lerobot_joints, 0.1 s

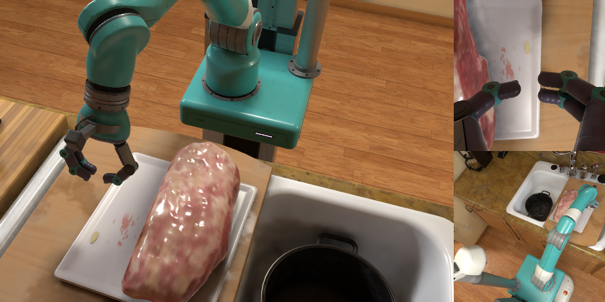R joints 7 33 59 -25 79 60, 589 -70 1056, 35 -8 -93, 0 -100 8, 15, tips 0 -15 108, 10 14 109, -10 14 109. Torso joints 504. Camera 975 208 1609, -67 -15 -73, -27 96 5
{"j1.pos": 6.7, "j2.pos": 33.4, "j3.pos": 58.8, "j4.pos": -24.7, "j5.pos": 79.3, "j6.pos": 60.2, "grip.pos": 14, "thumb_x.pos": 0.0, "thumb_y.pos": -15.2, "thumb_z.pos": 108.4, "index_x.pos": 9.7, "index_y.pos": 14.3, "index_z.pos": 108.7, "middle_x.pos": -9.7, "middle_y.pos": 14.2, "middle_z.pos": 108.7, "t1.pos": 504.1}

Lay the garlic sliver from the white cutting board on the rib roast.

{"j1.pos": 6.1, "j2.pos": 38.5, "j3.pos": 58.5, "j4.pos": -25.2, "j5.pos": 75.4, "j6.pos": 61.4, "grip.pos": 14, "thumb_x.pos": 0.0, "thumb_y.pos": -15.0, "thumb_z.pos": 108.3, "index_x.pos": 9.7, "index_y.pos": 14.3, "index_z.pos": 108.4, "middle_x.pos": -9.7, "middle_y.pos": 14.3, "middle_z.pos": 108.4, "t1.pos": 504.1}
